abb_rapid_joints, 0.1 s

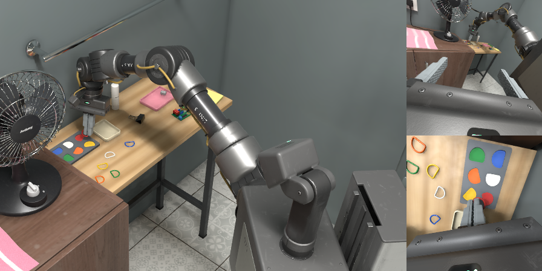R joints -45 131 -13 62 -20 61 -132, 487 -695 46, 10 20 -97, 93 -36 2, 2. L joints 72 62 -65 144 -18 4 -82, 371 81 203, 11 -99 -10, -99 -12 11, 110. Torso joints 490. Camera 401 718 1252, -14 -74 -65, -99 12 8
T_ROB_R: MoveAbsJ [-45.0,130.5,-12.9,61.6,-19.7,61.3,-132.0], vmax, fine, tool0;
T_ROB_R: g_MoveTo 1.8;
T_ROB_L: MoveAbsJ [71.6,61.9,-65.2,143.8,-17.8,4.1,-82.3], vmax, fine, tool0;
T_ROB_L: g_MoveTo 110.0;
Set_torso [490.3];

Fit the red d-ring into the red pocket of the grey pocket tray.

T_ROB_R: MoveAbsJ [-50.8,130.7,-10.2,55.8,-17.3,64.1,-131.5], vmax, fine, tool0;
T_ROB_R: g_MoveTo 0.0;
T_ROB_L: MoveAbsJ [71.6,62.0,-65.1,143.9,-17.8,4.1,-82.3], vmax, fine, tool0;
